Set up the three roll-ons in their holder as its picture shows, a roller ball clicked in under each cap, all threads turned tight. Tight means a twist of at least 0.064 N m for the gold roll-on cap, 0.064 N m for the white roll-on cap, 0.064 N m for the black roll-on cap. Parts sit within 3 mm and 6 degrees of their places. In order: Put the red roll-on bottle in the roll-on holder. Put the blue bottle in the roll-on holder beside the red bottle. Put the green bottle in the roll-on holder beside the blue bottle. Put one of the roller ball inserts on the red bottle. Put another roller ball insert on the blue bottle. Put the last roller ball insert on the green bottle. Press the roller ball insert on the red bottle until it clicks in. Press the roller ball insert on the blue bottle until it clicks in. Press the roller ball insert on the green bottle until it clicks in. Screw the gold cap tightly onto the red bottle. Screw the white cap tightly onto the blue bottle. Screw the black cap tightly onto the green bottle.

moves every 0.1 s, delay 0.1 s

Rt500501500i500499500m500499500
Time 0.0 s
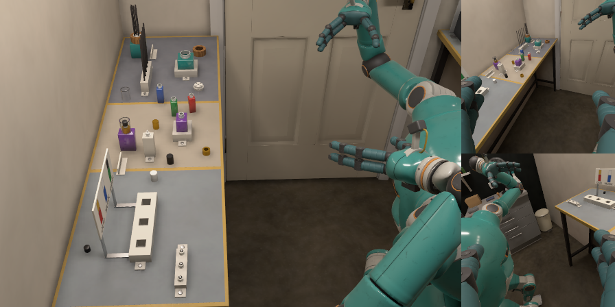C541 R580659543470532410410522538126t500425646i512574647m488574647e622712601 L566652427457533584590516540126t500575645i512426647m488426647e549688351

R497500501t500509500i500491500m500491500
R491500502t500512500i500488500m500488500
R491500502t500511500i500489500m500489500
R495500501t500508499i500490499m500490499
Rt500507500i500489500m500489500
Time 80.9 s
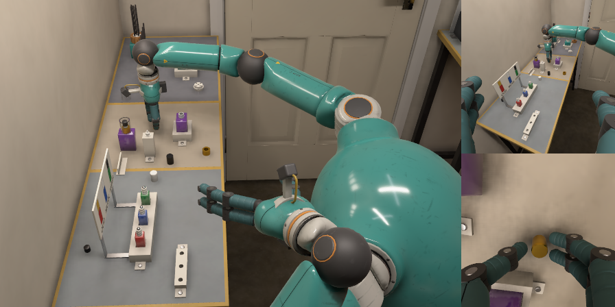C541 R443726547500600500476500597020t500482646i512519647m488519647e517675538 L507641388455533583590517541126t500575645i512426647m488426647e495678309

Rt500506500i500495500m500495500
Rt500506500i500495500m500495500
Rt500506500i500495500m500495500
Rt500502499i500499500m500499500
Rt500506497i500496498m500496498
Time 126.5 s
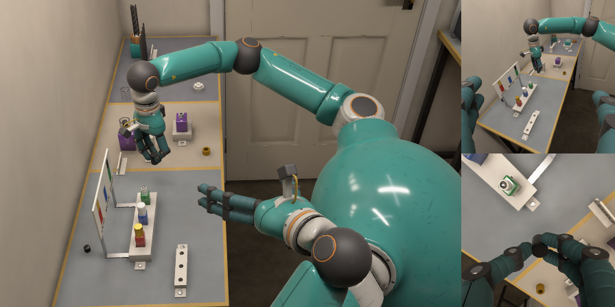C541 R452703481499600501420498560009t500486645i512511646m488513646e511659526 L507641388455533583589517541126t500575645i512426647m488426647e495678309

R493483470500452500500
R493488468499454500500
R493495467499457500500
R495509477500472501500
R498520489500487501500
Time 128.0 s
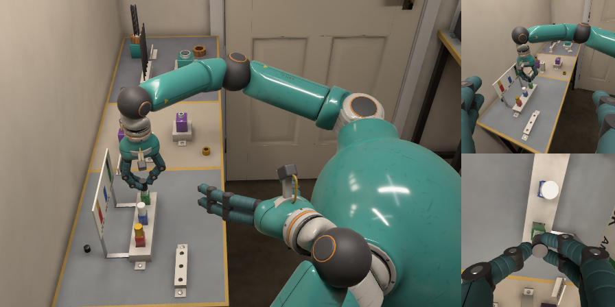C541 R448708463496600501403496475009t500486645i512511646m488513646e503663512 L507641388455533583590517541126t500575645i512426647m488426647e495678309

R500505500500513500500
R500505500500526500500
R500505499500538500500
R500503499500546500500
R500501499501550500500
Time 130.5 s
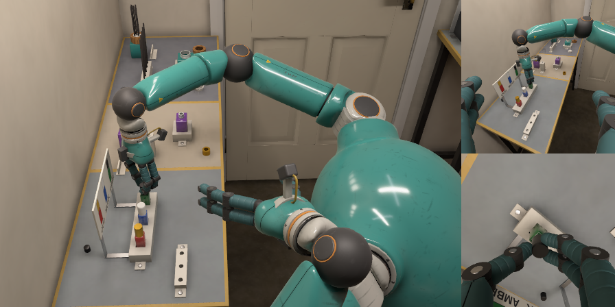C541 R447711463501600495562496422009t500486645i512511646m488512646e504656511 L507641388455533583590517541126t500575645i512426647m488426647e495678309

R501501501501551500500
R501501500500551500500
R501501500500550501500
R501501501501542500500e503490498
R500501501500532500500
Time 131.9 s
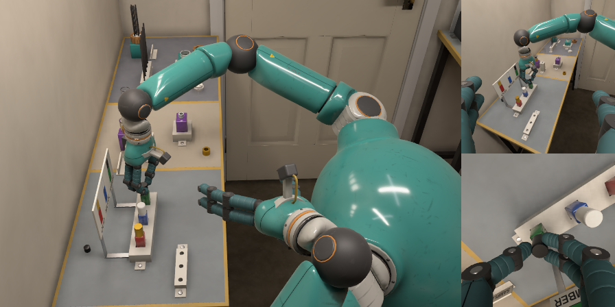C541 R447711463497600498452496412013t500484645i512513646m488514646e507650512 L507641388455533583590517541126t500575645i512426647m488426647e495678309

Rt500495500i500507500m500505500
Rt500497500
Rt500498500m500503500
hold
hold
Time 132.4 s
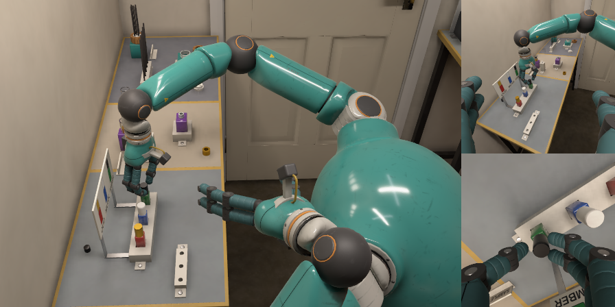C541 R447711463497600498452496412023t500480645i512520646m488519646e507650512 L507641388455533583590517541126t500575645i512426647m488426647e495678309

R499499500501493499500
R499499499502481497500
R499499499502468497500
R499499499501458498500
R499500500500452499500
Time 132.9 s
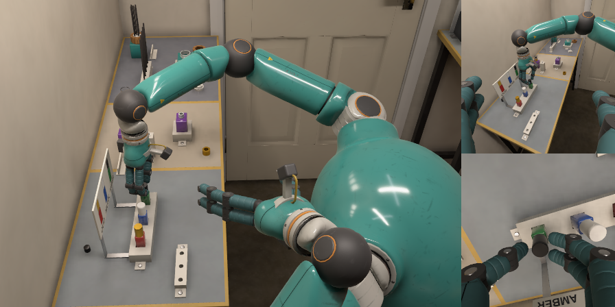C541 R447710463500600500495500400023t500480645i512520646m488520647e505652509 L507641388455533583590517541126t500575645i512426647m488426647e495678309

R500501500500450500500
R499500500500450500500
R499500500500450499500
R500500500500450499500
R500500499499450500500
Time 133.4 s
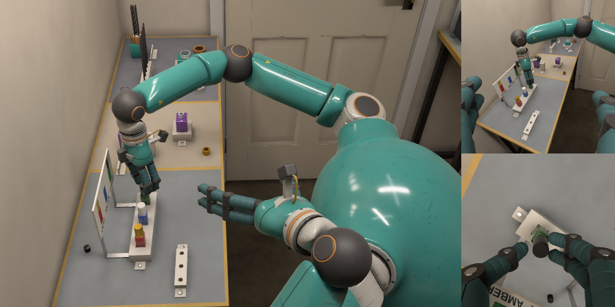C541 R447711463500600500571500430023t500480645i512520646m488520647e504655510 L507641388455533583590517541126t500575645i512426647m488426647e495678309

R500500499499450500500
R500500500500450500500
R500500499500450500500
R500501499500450499500
R500500499500450499500e499501498
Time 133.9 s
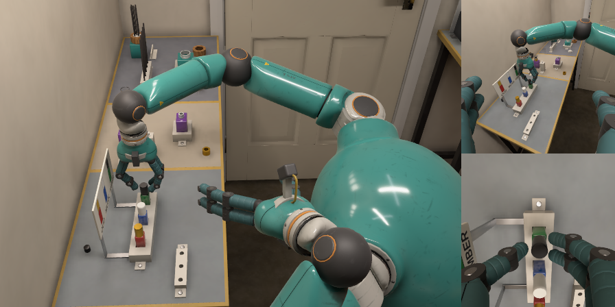C541 R447711463500600500599500517023t500480645i512520646m488520647e503658510 L507641388455533583590517541126t500575645i512426647m488426647e495678309

R500500499499450500500
R501499499499450500500
R501500500500450499500
R500500500500450500500
R500500499499450500500
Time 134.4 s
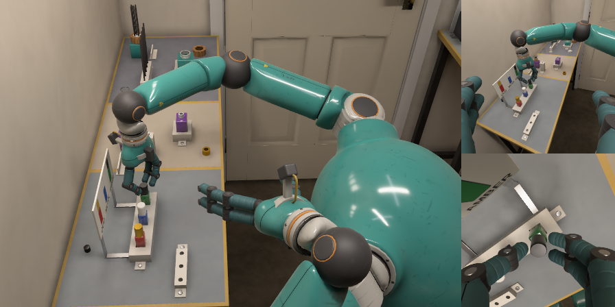C541 R447711462500600500544500590023t500480645i512520646m488520647e503660510 L507640388455533583590517541126t500575645i512426647m488426647e495678308

R501500500499450499500
R501501500500450499500
R500500500500450500500
R501500500500449500500
R501500501500450500500
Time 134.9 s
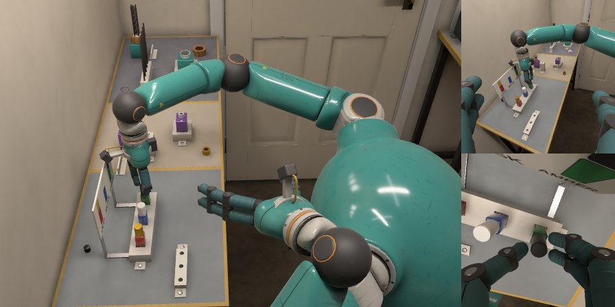C541 R447711462500600500453500588023t500480645i512520646m488520647e502663510 L507641388455533583590517541126t500575645i512426647m488426647e495678308

R500500501499450500500e500499501
R500500500499450499500
R500500500500450499500
R501501501500450500500
R500500501499450500500
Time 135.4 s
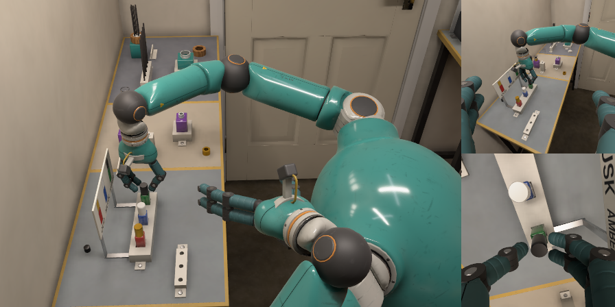C541 R447711463500600500401500513023t500480645i512520646m488520647e502663511 L507641388455533583590517541126t500575645i512426647m488426647e495678309

R500500501499455499500
R500500500500463500500
R500500500500475500500
R500500500500488500500
hold
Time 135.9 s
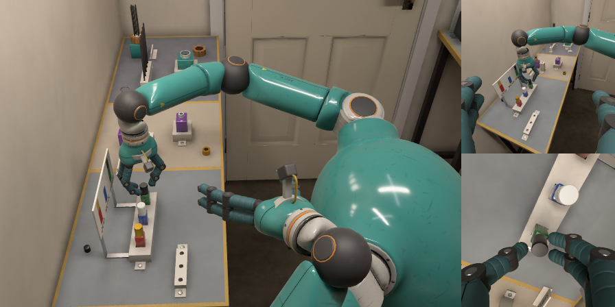C541 R447711463500600500414500449023t500480645i512520646m488520647e502665511 L507641388455533583590517541126t500575645i512426647m488426647e495678309

hold
Rt500503500i500496500m500496500
Rt500504500m500495500
Ri500496500
Rt500504500i500496500m500495500
Rt500504500i500496500m500495500
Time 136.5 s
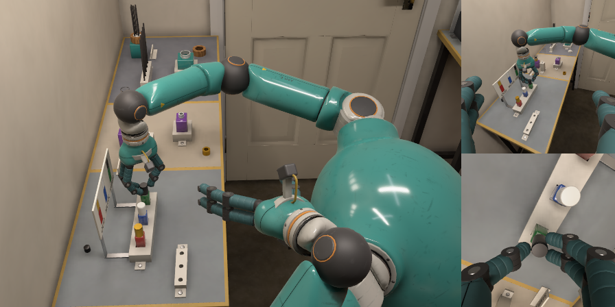C541 R447711463500600500415500448016t500483645i512516646m488515647e502665511 L507641388455533583590517541126t500575645i512426647m488426647e495678309

Rt500504500i500496500m500495500
Rt500499500i500495500m500499500
Rt500503499i500498499m500497499
Rt500508497i500495498m500494497
Rt500514494i500493496m500491496
Ri500492496m500490496
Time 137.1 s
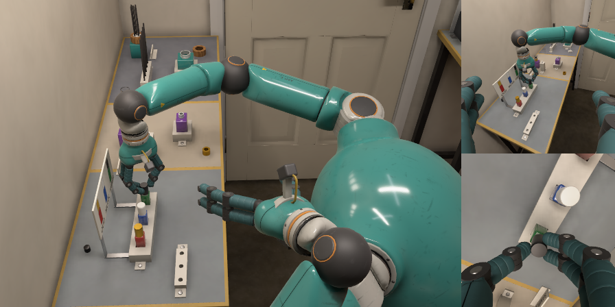C541 R447711463500600500414500448012t500484645i512513646m488513647e502665511 L507641388455533583590517541126t500575645i512426647m488426647e495678309

Rt500513494i500491496m500490496
Rt500512495i500491497
hold
R500500500500502500500
R500500500500513500500
R500500500500526500500
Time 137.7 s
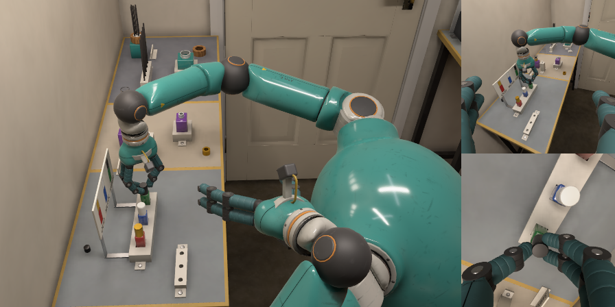C541 R447711463500600500414500449009t500486645i512513646m488512646e502665511 L507641388455533583590517541126t500575645i512426647m488426647e495678309

R501500500500539500500
R501500499501548500500
R500500499501551500500
R500500499500552500500
R500500499500552501500e501493501
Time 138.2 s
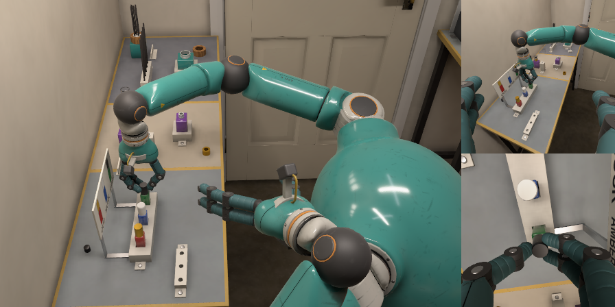C541 R447711463500600500402500520009t500486645i512512646m488512646e502664511 L507641388455533583590517541126t500575645i512426647m488426647e495678309

R500500499501552501500
R500500499501552500500
R499500499500552500500
R499500499500552500500
R500500499500552501500
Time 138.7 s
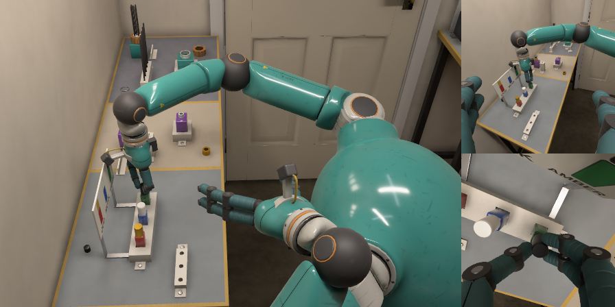C541 R447711462500600500462500593009t500486645i512512646m488512646e503662510 L507641388455533583590517541126t500575645i512426647m488426647e495678309

R500500499500552501500
R499500500500552500500
R499500500501552500500
R499500500501552500500
R499500501500552501500
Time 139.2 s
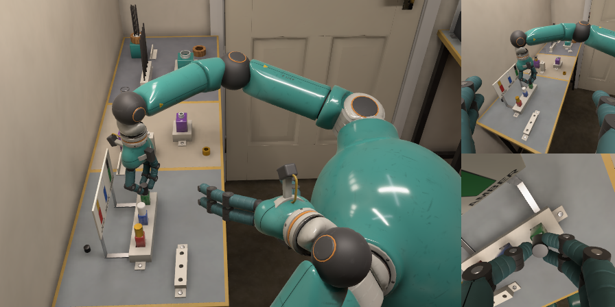C541 R447711462500600500556500583009t500486645i512512646m488512646e503661510 L507641388455533583590517541126t500575645i512426647m488426647e495678309

R499500501500552501500e502492500
R499500501500552500500
R499500501501553500500
R499500501501552500500
R500500500500552501500
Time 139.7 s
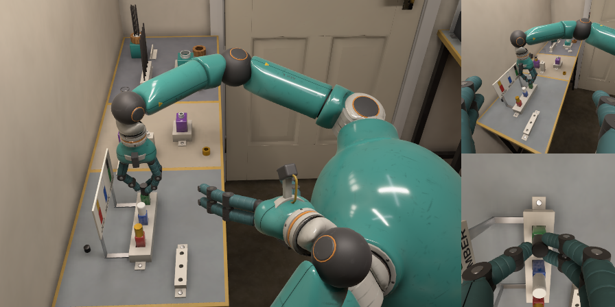C541 R446711462501600500599499489009t500486645i512512646m488512646e503657509 L507641388455533583590517541126t500575645i512426647m488426647e495678309

R500500501500552501500
R500500501501552500500
R500500501501552500500t500510496i500494498m500491497
R501500500500551501500t500511495i500492497m500490496
R501499500500544501500t500512495
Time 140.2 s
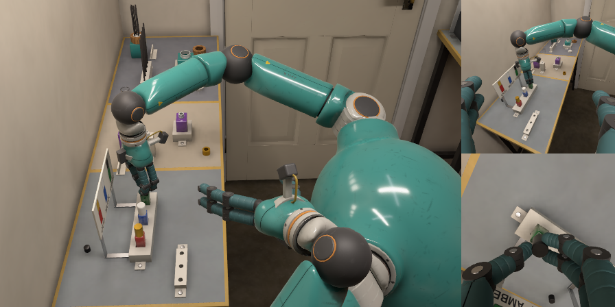C541 R447711463501600500555500417009t500486645i512512646m488512646e504656509 L507641388455533583590517541126t500575645i512426647m488426647e495678309

R500500501500534500500i500495498m500488495
R499500500500519500500
hold
Ri500499499m500485494
hold
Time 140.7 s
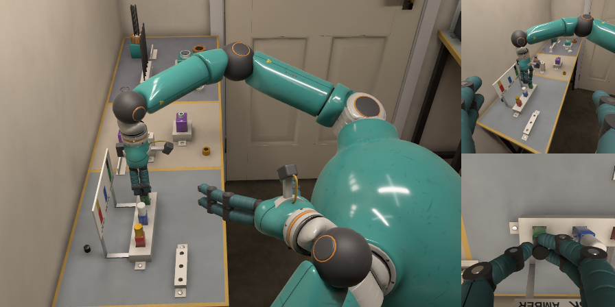C541 R447711463500600500508500400007t500487645i512508645m488515647e504654510 L507641388455533583590517541126t500575645i512426647m488426647e495678309

Rt500509497i500499500m500488496
Rt500503499i500499500m500496499
Rt500499500i500501500m500501500
Rt500498500i500502500m500502500
Rt500497500i500504500m500503500
R500500500t500496499i500506500m500504499
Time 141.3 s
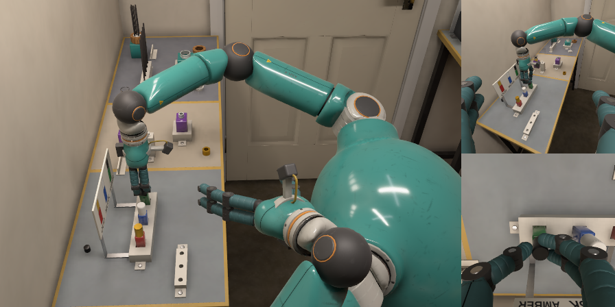C541 R447711463500600500508500400012t500484645i512509645m488518647e504654510 L507641388455533583590517541126t500575645i512426647m488426647e495678309

Rt500493500i500512501m500505499
Ri500514502
Rt500496501i500510502m500502500
Ri500504501
hold
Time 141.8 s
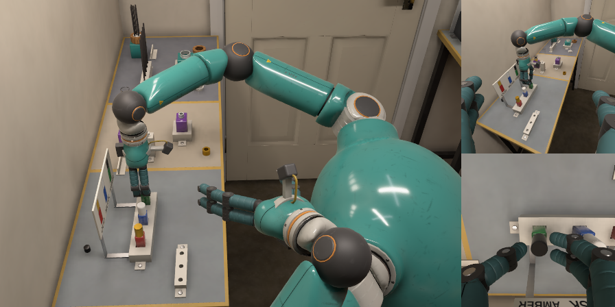C541 R447711463500600500508500400027t500478645i512522646m488522646e504654510 L507641388455533583590517541126t500575645i512426647m488426647e495678309

Ri500499500
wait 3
R501484501500498499500t500493500i500506500m500506500
R503470502501493499500
R507470505501477496500i500506500
R511479509502460493500t500498500
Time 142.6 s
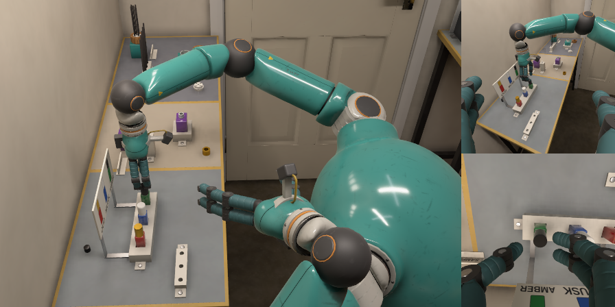C541 R448703464501600501517500401037t500472646i512526646m488526647e505651509 L507641388455533583590517541126t500575645i512426647m488426647e495678309

R511485509503453492500e501493495
R511488509505452493500
R512490508506451494500
R513491508507451495500e506487501
R514491508508452496500e510483505
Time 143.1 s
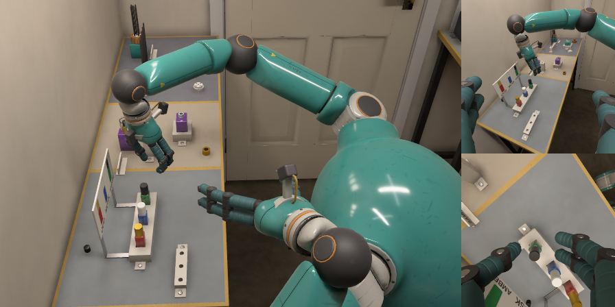C541 R455695469507598517591500459040t500471646i512528647m488528647e507646508 L507641388455533583590517541126t500575645i512426647m488426647e495678309

R515492509508452498500e510487511
R514493510508451499500e512491518
R514492510508451500500
R515493510507452502500
R516493510506452504500
